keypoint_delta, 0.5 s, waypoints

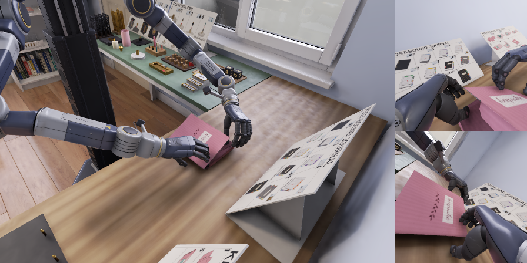R 16 542 506, 45 88 13, 85 -47 24, 57, tips 15 11 125, 21 83 125, 4 83 126, -12 83 121, -28 85 109. L 145 526 575, -14 79 -60, -45 49 75, 29, tips 16 -26 124, 21 -70 125, 4 -70 125, -12 -71 122, -28 -73 109. Base. Camera 1324, 3 64 77, 100 -5 0

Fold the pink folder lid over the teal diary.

R505503511524494507516481505t500500500i501499501m500499500r500500500l500500500 L498511498489514521511489482t492526500i500500499m500500500l500500501 B500500500
